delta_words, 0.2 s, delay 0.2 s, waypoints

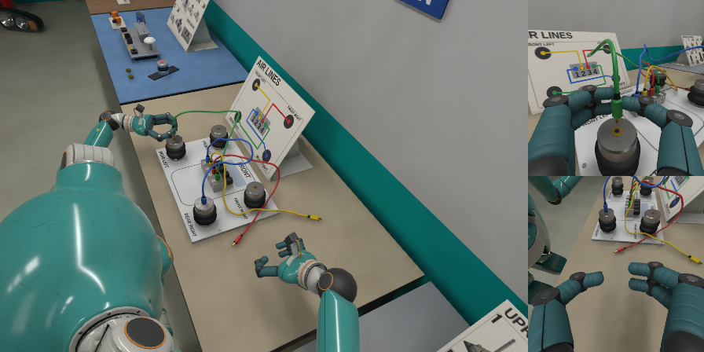R 60 720 467, -47 58 67, 82 0 58, 30, tips 0 -24 130, 12 23 130, -12 23 130. L -263 748 982, 100 3 -8, -8 9 -99, 6, tips 0 14 128, 12 -9 130, -12 -10 130. Base. Camera 1668, 4 70 71, 100 -6 0

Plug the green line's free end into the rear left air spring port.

R right 0 tipaway 0 close 1t500499500i500500500m500501500 L left 5 down 7 away 2 tipaway 0 close 6t500485490i500512492m500515491 B500500501
